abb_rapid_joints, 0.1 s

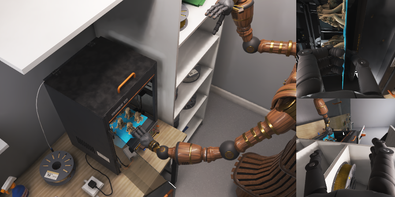R joints 74 -14 87 61 -110 -19, 578 73 751, 11 90 -41, 6 41 91, 126, tips 0 -75 145, 23 74 147, 0 74 147, -23 74 147. L joints 29 33 43 -58 31 81, 763 554 216, 98 -12 -15, -15 2 -99, 0, tips 0 4 147, 23 -12 109, 0 -12 109, -23 -11 108. Torso joints 826. Camera 139 1212 1611, 39 -51 -77, -82 -58 -3
T_ROB_R: MoveAbsJ [74.4,-14.0,86.7,61.5,-110.1,-19.0], vmax, fine, tool0;
T_ROB_R: g_MoveTo 126.1;
T_ROB_R: Set_thumb [0.0,-75.3,145.1];
T_ROB_R: Set_index [23.0,73.7,146.7];
T_ROB_R: Set_middle [0.0,73.7,146.7];
T_ROB_R: Set_ring [-23.0,73.7,146.7];
T_ROB_L: MoveAbsJ [28.7,33.4,43.1,-57.7,31.1,81.4], vmax, fine, tool0;
T_ROB_L: g_MoveTo 0.0;
T_ROB_L: Set_thumb [0.0,3.7,146.8];
T_ROB_L: Set_index [23.0,-11.9,109.0];
T_ROB_L: Set_middle [0.0,-11.6,108.7];
T_ROB_L: Set_ring [-23.0,-11.4,107.9];
Set_torso [825.6];

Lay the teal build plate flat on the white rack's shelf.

T_ROB_R: MoveAbsJ [74.4,-14.0,86.3,61.4,-109.9,-19.3], vmax, fine, tool0;
T_ROB_R: Set_index [23.0,73.6,146.8];
T_ROB_R: Set_middle [0.0,73.6,146.8];
T_ROB_R: Set_ring [-23.0,73.6,146.8];
T_ROB_L: MoveAbsJ [28.8,33.3,42.2,-55.3,31.7,78.7], vmax, fine, tool0;
T_ROB_L: Set_thumb [0.0,-5.2,142.2];
T_ROB_L: Set_index [23.0,-9.9,106.9];
T_ROB_L: Set_middle [0.0,-10.7,108.2];
T_ROB_L: Set_ring [-23.0,-10.7,108.2];
